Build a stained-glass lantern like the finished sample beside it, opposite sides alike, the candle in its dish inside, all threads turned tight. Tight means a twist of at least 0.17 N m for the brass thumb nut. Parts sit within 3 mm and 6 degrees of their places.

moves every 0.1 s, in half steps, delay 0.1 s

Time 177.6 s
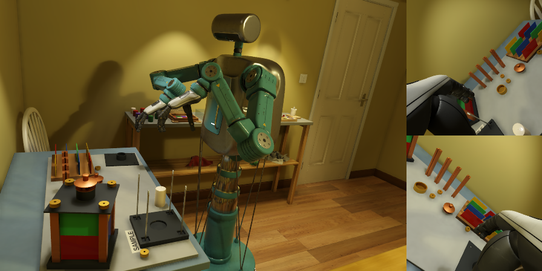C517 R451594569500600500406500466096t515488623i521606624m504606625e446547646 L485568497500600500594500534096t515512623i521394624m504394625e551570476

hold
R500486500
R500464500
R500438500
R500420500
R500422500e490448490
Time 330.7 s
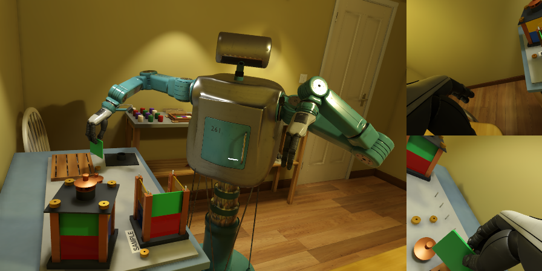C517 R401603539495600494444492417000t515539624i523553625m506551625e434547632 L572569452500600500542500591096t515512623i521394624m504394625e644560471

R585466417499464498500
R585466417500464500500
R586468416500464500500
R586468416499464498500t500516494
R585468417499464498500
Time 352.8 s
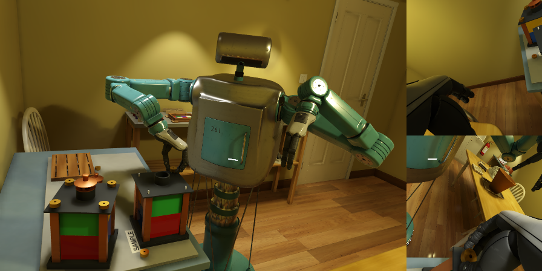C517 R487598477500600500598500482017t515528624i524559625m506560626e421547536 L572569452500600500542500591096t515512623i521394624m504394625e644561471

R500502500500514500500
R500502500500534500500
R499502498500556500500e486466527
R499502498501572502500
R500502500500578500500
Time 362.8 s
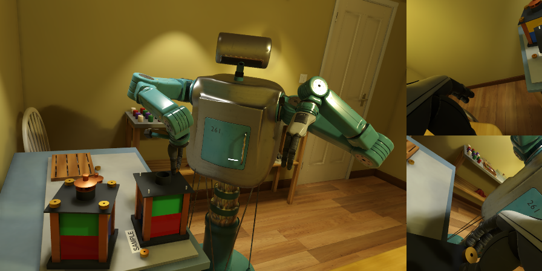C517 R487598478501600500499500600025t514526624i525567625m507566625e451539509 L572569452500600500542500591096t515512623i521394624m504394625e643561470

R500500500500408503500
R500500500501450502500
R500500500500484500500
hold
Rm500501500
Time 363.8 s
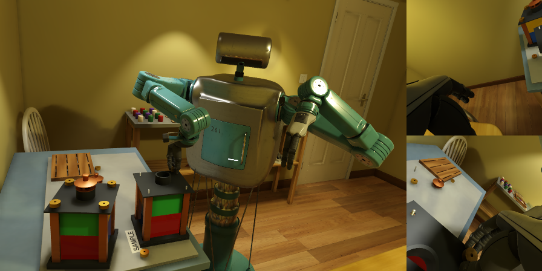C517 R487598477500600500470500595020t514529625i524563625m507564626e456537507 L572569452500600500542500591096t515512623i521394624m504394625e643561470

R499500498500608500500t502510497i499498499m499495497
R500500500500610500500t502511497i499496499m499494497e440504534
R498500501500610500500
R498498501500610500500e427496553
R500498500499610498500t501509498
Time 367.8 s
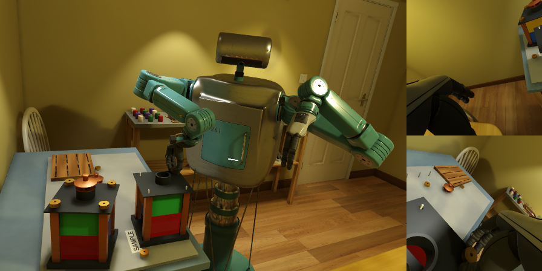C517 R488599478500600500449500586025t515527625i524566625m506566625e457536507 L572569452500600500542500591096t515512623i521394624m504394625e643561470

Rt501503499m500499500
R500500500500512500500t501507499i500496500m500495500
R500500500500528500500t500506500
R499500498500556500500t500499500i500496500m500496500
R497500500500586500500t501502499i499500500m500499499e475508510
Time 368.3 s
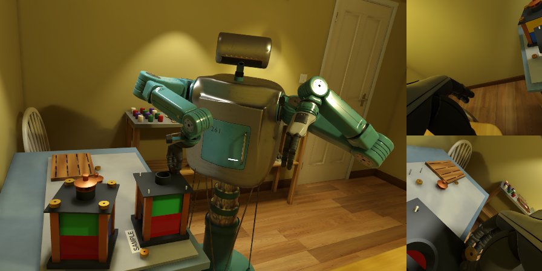C517 R488599477500600500462500593019t514529625i524564625m506563626e457537507 L572569452500600500542500591096t515512623i521394624m504394625e643561470

R500502500500604500500t502506498i499499499m500497498
R500500500500608500500t502511497i499498499m500496498e446506529
R500500500500608500500t502511497i499496499m500495498
R500498500500608500500e429498549
R501498502500610500500t501509498
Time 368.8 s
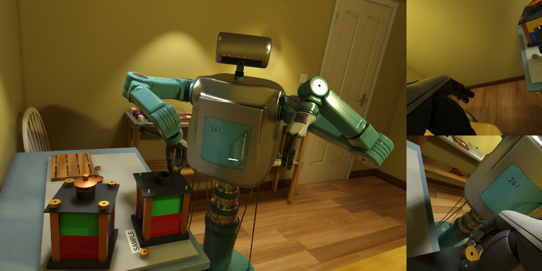C517 R488599477499600500554501584018t515530624i524564625m506563625e445539513 L572569452500600500542500591096t515512623i521394624m504394625e644561471

R500500500500610500500e425486567
R500498500499608498500
R500498500499608498500e440470575
R500500500500608500500
R500500500500608500500e474438560 Le500498500
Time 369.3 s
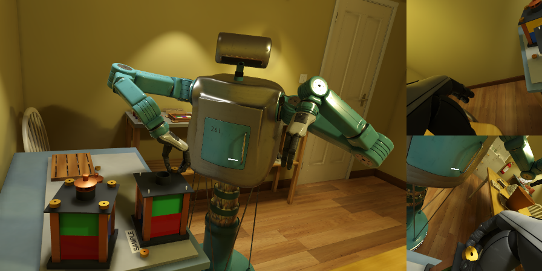C517 R487599477499600500600501499018t515530624i523564625m506563625e427535530 L572569452500600500542500591096t515512623i521394624m504394625e643561470

R502500499499596498500
R502498499499578498500e522410521
R503500497499566498500
R503500497499554498500
R502498499500532497500
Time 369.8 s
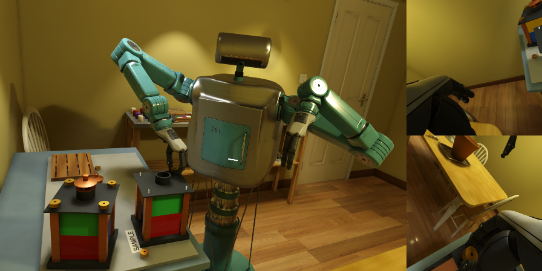C517 R487599478499600500572500430018t515530624i523563625m506562625e429513538 L572569452500600500542500591096t515512623i521394624m504394625e644561470

hold
hold
hold
R502498499
Rt500509498i500497499m500496499
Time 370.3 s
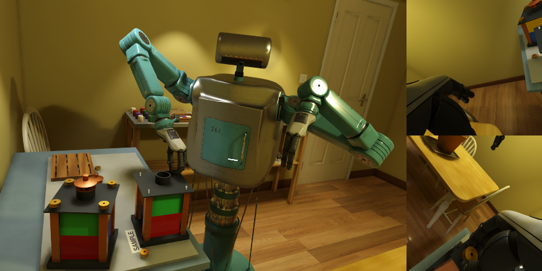C517 R488599478500600500565500424018t515530624i523563625m506563625e437504537 L572569452500600500542500591096t515512623i521394624m504394625e644561470

R502500499500488500500t500504499i500499500m500498500
R502500499500474500500t500499500i500501500m500500499
R502500499500454500500m500502500
R502500499501434502500t500499500i500503500m500503500e440630500
R499500498500424500500i500502500e464628488
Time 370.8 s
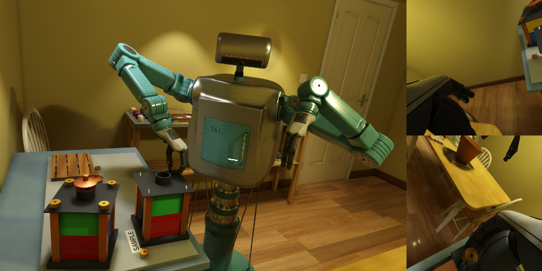C517 R488599478499600500582501443022t515527625i523564625m506564625e426518539 L572569452500600500542500591096t515512623i521394624m504394625e644561470

R496500498500412500500i500501500
R498500501500398500500
R501502502500392500500m500501500
R502502499500390500500e560526425
R500500500500390500500i500501500
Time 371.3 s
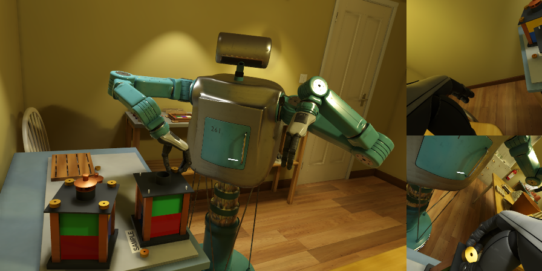C517 R487599477500600500596501527024t515527625i523566625m506566625e427541529 L572569452500600500542500591096t515512623i521394624m504394625e644561470

R501500502500390500500m500501500e575500430
R500500500501392502500e580488437
R499500498500392503500
R500500500498390504500e569488458
R500502500498390504500
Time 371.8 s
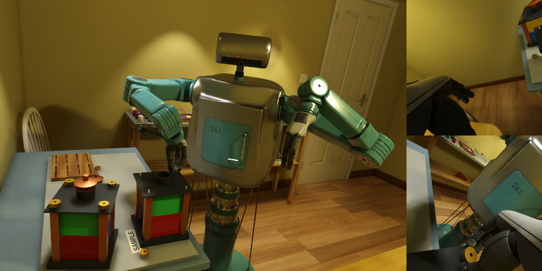C517 R488599478501600500529499596025t515527625i524567625m506567625e446542512 L572569452500600500542500591096t515512623i521394624m504394625e644561470

R499500498498392501500e551470476
R500500500498396501500e538460487
R500498500500430503500
R500500500
R499502498500496500500
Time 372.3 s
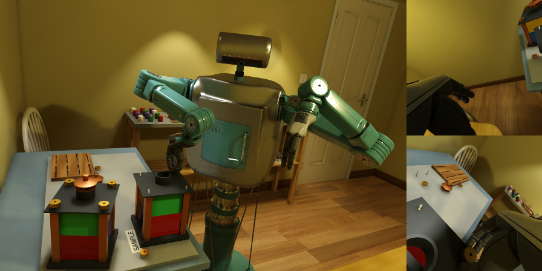C517 R488598478500600500450500587025t515527625i524567625m506567625e457536507 L573569452500600500542500591096t515512623i521394624m504394625e644560471

hold
hold
R500500500500516500500t500503500i500499500m500498500
R500500500500536500500t500506500i500496500m500495500
R500500500500568500500e482508507
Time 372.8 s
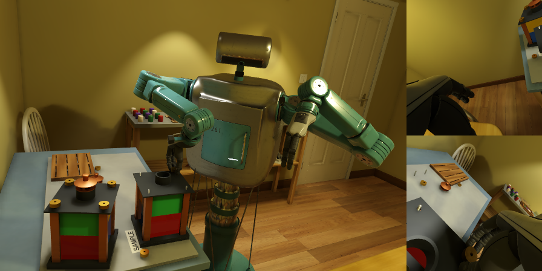C517 R488599477500600500457500590023t515528625i524566625m506566625e457537507 L572569452500600500542500591096t515512623i521394624m504394625e644560471

R498500501500594500500t500500499i500496500m500495500
R498500501500606500500t501504499i500500499m500499500e454506523
R500500500500608500500t502509498i500499500m500498499
R499500498500608500500t503513497i499497499m500497498
R500500500500608500500m500496498e429498549
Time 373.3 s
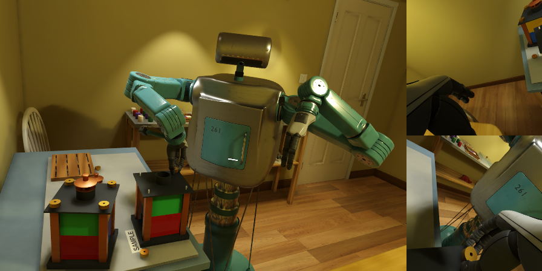C517 R488599477499600500542501591019t514530625i524564625m506563626e448539511 L572569452500600500542500591096t515512623i521394624m504394625e644561471

R500500503500608500500t502512497i499495499m500495498
R500500503499608498500e427484568
R501500502499608498500
R501500502500608500500e445466574
R501500502500608500500
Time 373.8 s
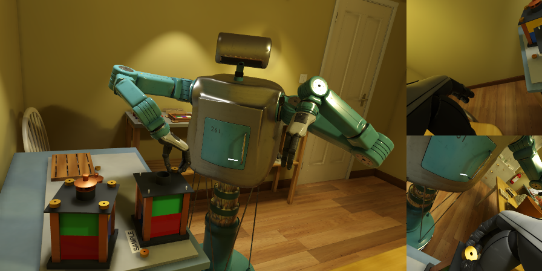C517 R487599477499600500599501513018t514531625i524564625m506563625e429536527 L572569452500600500542500591096t515512623i521394624m504394625e644561470

R500500500499606498500e482430556
R503498500499592498500
R503500500499576498500
R504500499499566498500e580374491
R502498499500546497500
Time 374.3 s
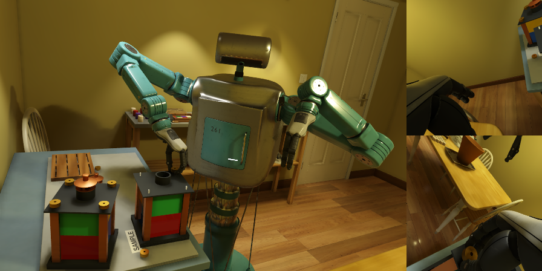C517 R487599478500600500576500434018t514531625i524564625m506563625e427517539 L572569452500600500542500591096t515512623i521394624m504394625e644561470

R502498499502520499500
hold
hold
hold
hold
